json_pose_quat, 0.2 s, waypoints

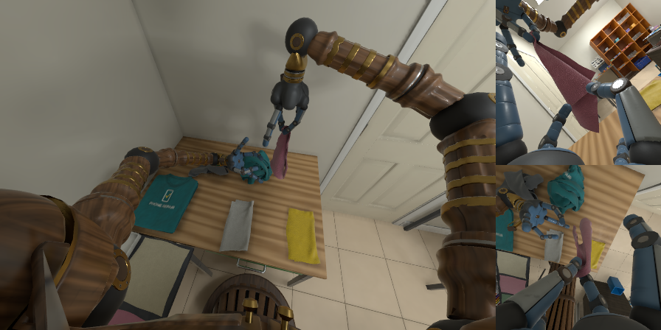R 662 -23 1279, 0 0 -100, -50 -86 0, 0, tips 0 -4 181, 115 0 177, -8 12 181, -116 0 177. L 664 69 1048, -21 -93 31, -97 23 1, 48, tips 0 34 179, 146 0 157, 0 -34 179, -146 0 157. Base. Head 11 49. Camera 115 16 1672, 64 12 -76, 18 -98 0
{"right": {"position": [0.662, -0.023, 1.279], "rotation": [0.001, 0.966, -0.260, 0.000], "gripper": 0.000, "thumb": [0.000, -0.004, 0.181], "index": [0.115, 0.000, 0.177], "middle": [-0.008, 0.012, 0.181], "ring": [-0.116, 0.000, 0.177]}, "left": {"position": [0.664, 0.069, 1.048], "rotation": [0.634, 0.368, -0.460, 0.501], "gripper": 0.048, "thumb": [0.000, 0.034, 0.179], "index": [0.146, 0.000, 0.157], "middle": [0.000, -0.034, 0.179], "ring": [-0.146, 0.000, 0.157]}, "base": [0.000, 0.000, 0.000], "head": [0.184, 0.855]}

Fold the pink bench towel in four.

{"right": {"position": [0.663, -0.024, 1.279], "thumb": [0.000, 0.010, 0.174], "index": [0.116, 0.000, 0.177], "middle": [0.000, -0.010, 0.168]}, "left": {"position": [0.674, 0.063, 1.048], "rotation": [0.643, 0.358, -0.473, 0.485], "gripper": 0.038, "thumb": [0.000, 0.029, 0.179], "index": [0.146, 0.000, 0.158], "middle": [0.000, -0.028, 0.179], "ring": [-0.146, 0.000, 0.158]}}
